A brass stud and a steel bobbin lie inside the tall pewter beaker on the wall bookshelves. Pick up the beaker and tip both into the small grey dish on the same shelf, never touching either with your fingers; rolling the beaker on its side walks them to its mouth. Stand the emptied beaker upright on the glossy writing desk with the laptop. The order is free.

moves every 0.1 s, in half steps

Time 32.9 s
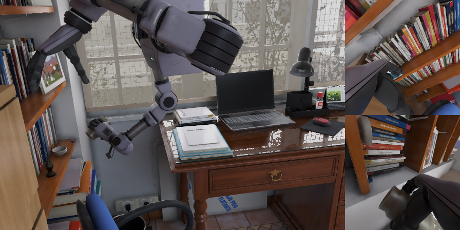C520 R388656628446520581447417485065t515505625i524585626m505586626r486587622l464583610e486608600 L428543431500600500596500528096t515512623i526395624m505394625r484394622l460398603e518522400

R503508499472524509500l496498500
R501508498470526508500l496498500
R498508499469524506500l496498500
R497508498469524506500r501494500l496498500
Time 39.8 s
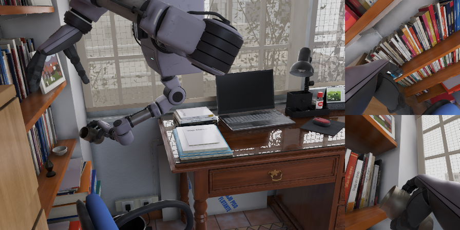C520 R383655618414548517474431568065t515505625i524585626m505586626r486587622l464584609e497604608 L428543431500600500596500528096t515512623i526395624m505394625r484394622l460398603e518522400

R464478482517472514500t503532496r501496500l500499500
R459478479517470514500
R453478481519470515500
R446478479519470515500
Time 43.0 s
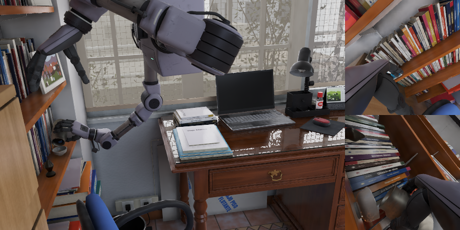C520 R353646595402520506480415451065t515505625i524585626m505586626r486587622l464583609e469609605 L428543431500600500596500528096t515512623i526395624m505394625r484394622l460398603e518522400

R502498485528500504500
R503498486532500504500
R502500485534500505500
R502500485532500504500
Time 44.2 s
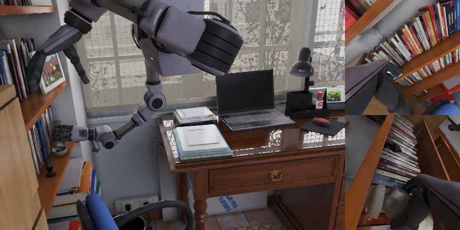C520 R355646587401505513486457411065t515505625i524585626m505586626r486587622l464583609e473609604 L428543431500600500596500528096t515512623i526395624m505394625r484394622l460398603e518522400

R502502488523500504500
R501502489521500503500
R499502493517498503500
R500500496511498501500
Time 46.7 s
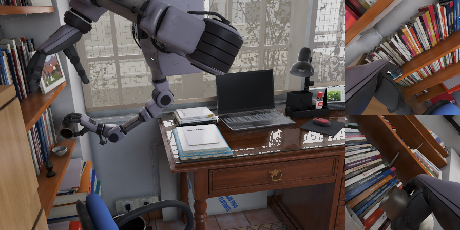C520 R364639600403524498477405479065t514505624i524585626m505586626r486587622l464583609e483607610 L428543431500600500596500528096t515512623i526395624m505394625r484394622l460398603e518522400

R514496519461500496500
R514494519461500496500
R516494520462500495500
R514494519462502495500
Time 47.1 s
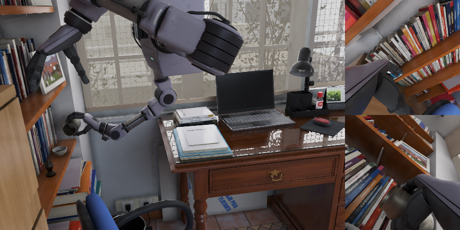C520 R367638604404526491473404506065t514505624i524585626m505586626r486587622l464583609e486606611 L428543431500600500596500528096t515512623i526395624m505394625r484394622l460398603e518522400

R517496519462502495500
R519494515462502495500
R526492515461504492500
R530490512462506490500
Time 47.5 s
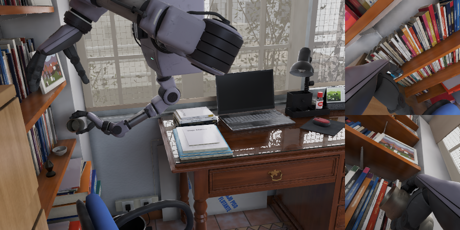C520 R371637607405527485469411533065t514505624i524585626m505586626r486587622l464583609e491604613 L428543431500600500596500528096t515512623i526395624m505394625r484394622l460398603e518522400

R533490511462506490500
R534490510462508490500
R535488511462508490500
R536488509462508490500
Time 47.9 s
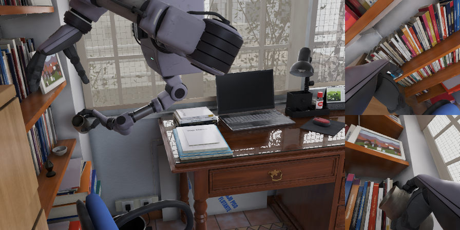C520 R378636609406530482465426558065t514505624i524585626m505586626r486587622l464583609e500600616 L428543431500600500596500528096t515512623i526395624m505394625r484394622l460398603e518522400

R534488510464506491500
R534490510462506490500
R534490510462506490500
R535488511464508491500
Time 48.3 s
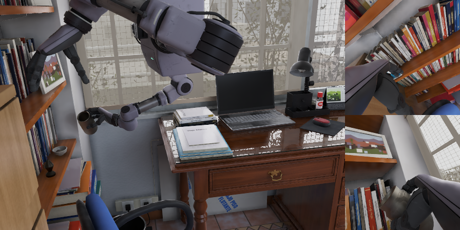C520 R385633611407531478464448577065t514505624i524585626m505586626r486587622l464583609e507595622 L428543431500600500596500528096t515512623i526395624m505394625r484394622l460398603e518522400

R535488511465508489500t503532496r501496499
R535490511463506488500
R534490510462506490500
R533490511462506490500m500490498r501495500
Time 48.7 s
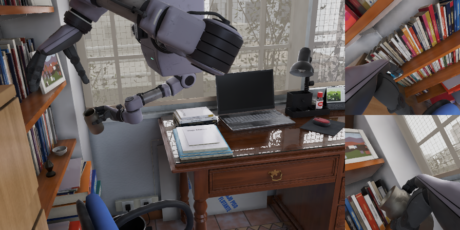C520 R393631613408532475466473590065t514505624i524585626m505586626r486587621l464583609e512588631 L428543431500600500596500528096t515512623i526395624m505394625r484394622l460398603e518522400

R532490509464506491500
R529490509468506491500
R522494506476504493500
R513496505484502496500
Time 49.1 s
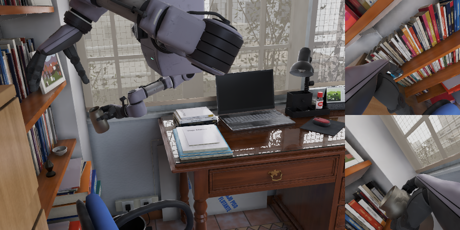C520 R399630615409531472469496595065t514505624i524585626m505586626r486587622l464583609e512580641 L428543431500600500596500528096t515512623i526395624m505394625r484394622l460398603e518522400

R508498502
hold
R500498500500500500500
hold
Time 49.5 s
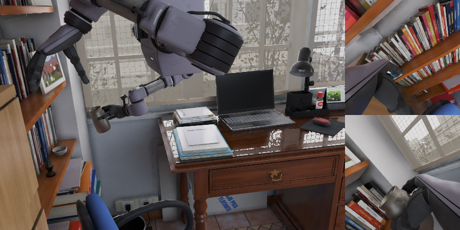C520 R400630615409531471470500595065t514505624i524585626m505586626r486587622l464583609e512579642 L428543431500600500596500528096t515512623i526395624m505394625r484394622l460398603e518522400

hold
R500500500
B496501497
B490504491
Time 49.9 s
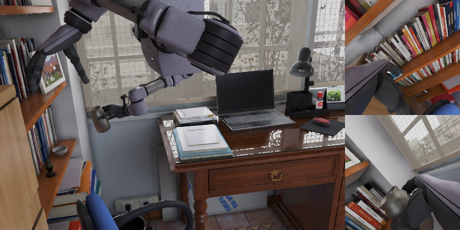C520 R401629615409531472470500595065t514505624i524585626m505586626r486587622l464583609e512579643 L428543431500600500596500528096t515512623i526395624m505394625r484394622l460398603e518522400

B482508484
B475511477
B469514471
B462518464
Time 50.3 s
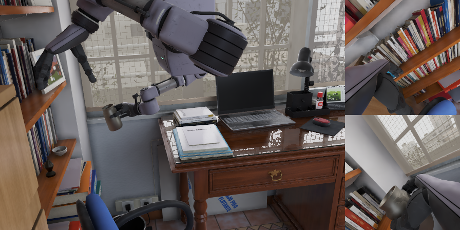C520 R418629620407531478477500597065t514505624i524585626m505586626r486587622l464583609e529579640 L433543435500600500598500521096t515512623i526395624m505394625r484394622l460398603e519522398

B456521460
B451523455
B446525451
B442528446
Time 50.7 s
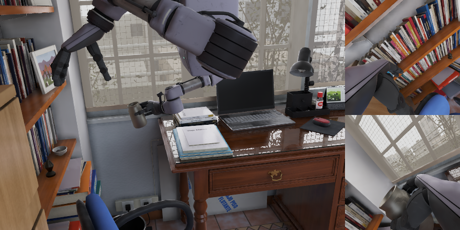C520 R451629626405531490490500599065t514505624i524585626m505586626r486587622l464583609e562579631 L442543440500600500600500508096t515512623i526395624m505394625r484394622l460398603e522522392

B438530443
Rt504532496r501495500 B435532440
B433533438
B432533437
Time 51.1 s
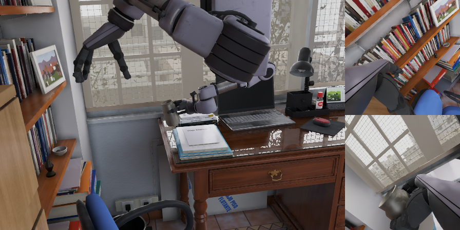C520 R491629626405531505505500600065t515505624i524585626m505586626r486587622l464583609e605579613 L453543444500600500600500493096t515512623i526395624m505394625r484394622l460398603e525522383

B433533437
B434533438
B433533438
B435532440
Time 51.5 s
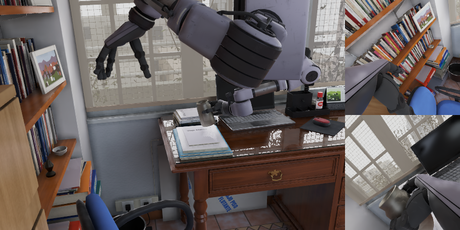C520 R542630618408531524525500597065t516505624i524585626m505586626r486587622l464583609e646579586 L468543447500600500596500473096t515512623i526395624m505394625r484394622l460398603e527522374

B438530443
B443528447
B447525451
B450523454
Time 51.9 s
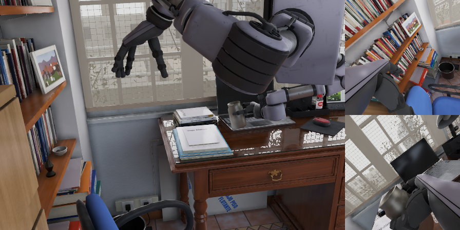C520 R578630605412531537539500592065t516505624i524585626m505586626r486587622l464583609e678579556 L479543447500600500591500459096t515512623i526395624m505394625r484394622l460398603e527522366

B456520460
B463517466
Rt501532496m500491499 B469514471
B476511477
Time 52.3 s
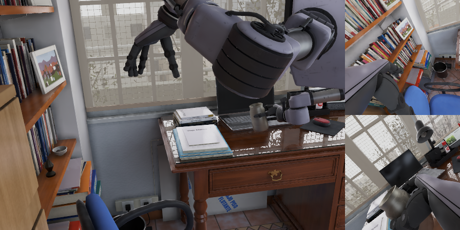C520 R600630594416531545548500588065t515505624i524585626m505586626r486587622l464583609e696579534 L487543446500600500587500450096t515512623i526395624m505394625r484394622l460398603e526522361

B483508485
B490504491
hold
hold
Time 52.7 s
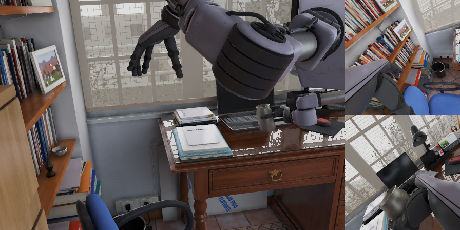C520 R605629591418531547550500587065t515505624i524585626m505586626r486587622l464583609e701579527 L488543446500600500586500448096t515512623i526395624m505394625r484394622l460398603e526522359

hold
hold
hold
R502506501503502504500
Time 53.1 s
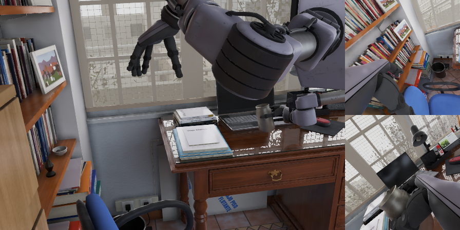C520 R605629592417531548550500587065t515505624i524585626m505586626r486587622l464583609e701579528 L488543447500600500586500448096t515512623i526395624m505394625r484394622l460398603e526522360

R502514501507504508500
R502528501510506515500
R503540504513508521500
R503550502513508521500
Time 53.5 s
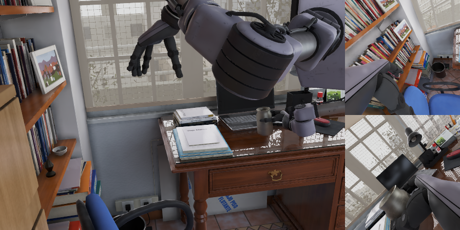C520 R605635593417517553554499584065t515505624i524585626m505586626r486587622l464583609e694586517 L488543446500600500586500448096t515512623i526395624m505394625r484394622l460398603e526522359

R502554501513508519500
R500554500509506512500
R498550499503504506500
R500538500
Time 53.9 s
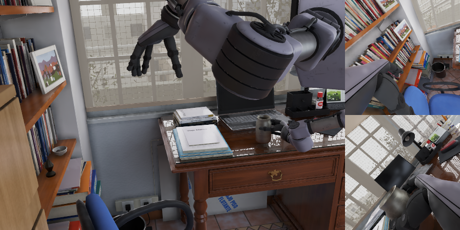C520 R605645593418508556556499583065t515505624i524585626m505586626r486587622l464583609e682594508 L488543446500600500586500448096t515512623i526395624m505394625r484394622l460398603e526522359

R502528501
R502520501
R500512500
R500504500
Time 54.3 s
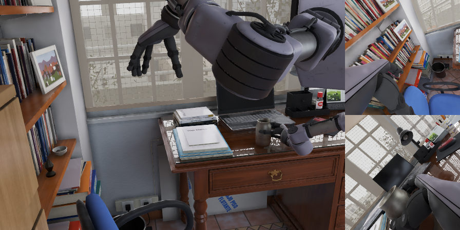C520 R605649593418507556557499582065t515505624i524585626m505586626r486587622l464583609e679596508 L488543446500600500586500448096t515512623i526395624m505394625r484394622l460398603e526522359

hold
hold
R500504500500500500500t501517499i499493500m500495499r501498500
Rt499500500i500499500m500499500r500500501
Rt500499500i500501500m500501500r500501500l500501500
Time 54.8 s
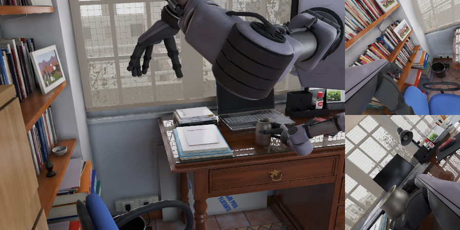C520 R606649593418507556557499582066t516504624i524586626m505587626r486587622l464583609e679596508 L488543447500600500586500448096t515512623i526395624m505394625r484394622l460398603e526522359

hold
Rt499500500i500501500m500501500r500501500l500502500
R500500500i500501500m500501500r500502500l500502500
Rt500496500i500505500m500506500r500505500l499505500
Rt500493500i501509500m500508500r499508500l499507499
Rt500491500i501511500m500510500r499510500l498508497
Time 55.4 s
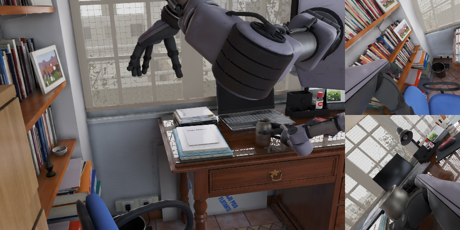C520 R606650593418508556557499582079t515498624i525592626m505593626r485593622l463590609e679596508 L488543446500600500586500448096t515512623i526395624m505394625r484394622l460398603e526522359

Rt500492500i501508500m500510500r499509500l498509496
Rt500492499i501509499m500510500r499508500l498510495
Rr499507500
Rm500504499
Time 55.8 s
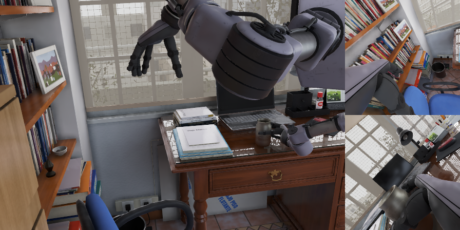C520 R606650593418508556557499582095t515488623i526604625m505605626r484605622l461599605e679596508 L488543446500600500586500448096t515512623i526395624m505394625r484394622l460398603e526522359

hold
hold
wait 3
R504500497
R511498492
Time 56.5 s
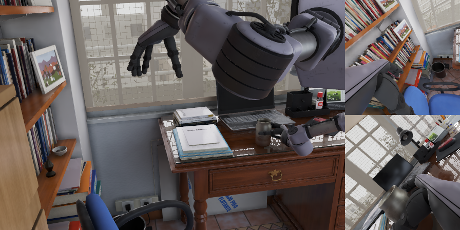C520 R606649592418508556557499582095t515487623i526604625m505607625r484607622l461600604e679596508 L488543446500600500586500448096t515512623i526395624m505394625r484394622l460398603e526522359

R523498483
R537498475
R548494467
R556490462
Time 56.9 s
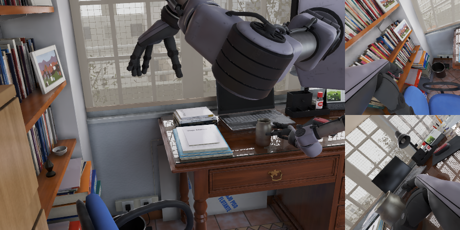C520 R614648587418508556557499582095t515487623i526604625m505607625r484607622l461600604e683592504 L488543446500600500586500448096t515512623i526395624m505394625r484394622l460398603e526522359

R557482461
R558472457
R559466460
R557464461
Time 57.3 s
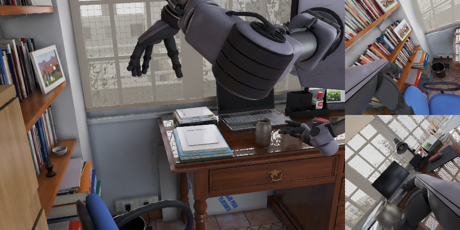C520 R626643579418508556557499582095t515487623i526604625m505607625r484607622l461600604e691583498 L488543446500600500586500448096t515512623i526395624m505394625r484394622l460398603e526522359

R547468469
R531476478
R518484489
R507494495
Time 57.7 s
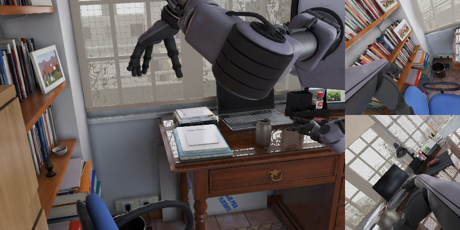C520 R632638575418508557557499582095t515487623i526604625m505607625r484607622l461600604e696576494 L488543446500600500586500448096t515512623i526395624m505394625r484394622l460398603e526522359

hold
hold
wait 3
R498500499
hold
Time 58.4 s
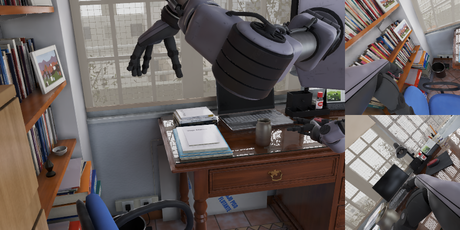C520 R632638574418507556557499582095t515487623i526604625m505607625r484607622l461600604e696576494 L488543446500600500586500448096t515512623i526395624m505394625r484394622l460398603e526522359

hold
hold
hold
hold
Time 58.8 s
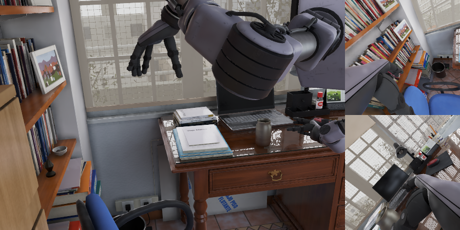C520 R632638574418507556557499582095t515487623i526604625m505607625r484607622l461600604e696576494 L488543446500600500586500448096t515512623i526395624m505394625r484394622l460398603e526522359

hold
hold
hold
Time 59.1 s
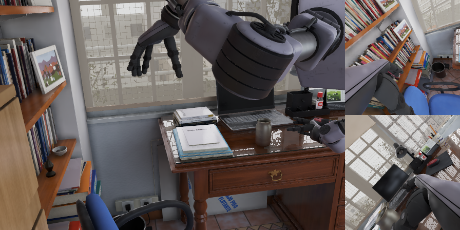C520 R632638574418507556557499582095t515487623i526604625m505607625r484607622l461600604e696576494 L488543446500600500586500448096t515512623i526395624m505394625r484394622l460398603e526522359

hold
hold
hold
hold
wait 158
done
